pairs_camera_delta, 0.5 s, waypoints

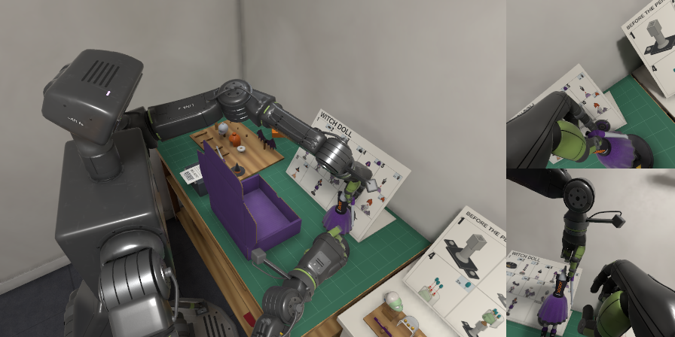R 178 177 807, 31 -3 95, 66 -71 -24, 11, tips 18 28 107, 18 65 108, 7 44 74, -10 40 66, -22 39 60. L 276 78 908, 1 73 69, -81 40 -42, 1, tips 16 -34 124, 17 -56 125, 7 -45 64, -10 -42 57, -21 -41 52. Base. Camera 954, -1 -74 -68

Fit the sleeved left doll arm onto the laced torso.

R: position x=+0 y=+0 z=+0 rotation rx=-0.1 ry=+0.0 rz=+0.0 grip=-1 thumb thumb_x=+0 thumb_y=+0 thumb_z=+0 index index_x=+0 index_y=+0 index_z=+0 middle middle_x=+0 middle_y=-1 middle_z=-1 ring ring_x=+0 ring_y=+0 ring_z=+0 little little_x=+0 little_y=+0 little_z=+0 | L: position x=+0 y=+3 z=+3 grip=+4 thumb thumb_x=+0 thumb_y=+4 thumb_z=+0 index index_x=-1 index_y=-4 index_z=+1 ring ring_x=+0 ring_y=+0 ring_z=+0 little little_x=+0 little_y=+0 little_z=+0 | base forward=+0 left=+0 turn_left=+0.0
